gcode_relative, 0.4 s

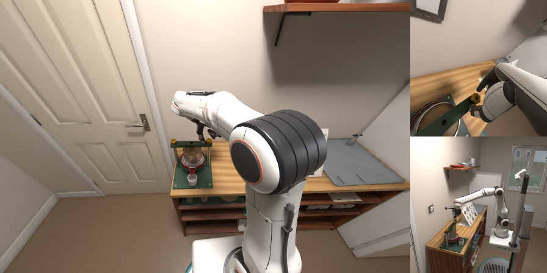R 608 76 254, 0 -1 -100, 46 -89 1, 26, tips 21 34 176, 22 100 178, 9 62 104, -14 56 92, -31 55 84. Base. Camera 26 150 774, 75 -7 -65, -9 -100 0

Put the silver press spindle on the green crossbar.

G91 G1 X7.4 Y-23.1 Z39.3 A0.0 B0.0 C0.0 S25.2
M100 (ring) 0.0 0.9 1.0
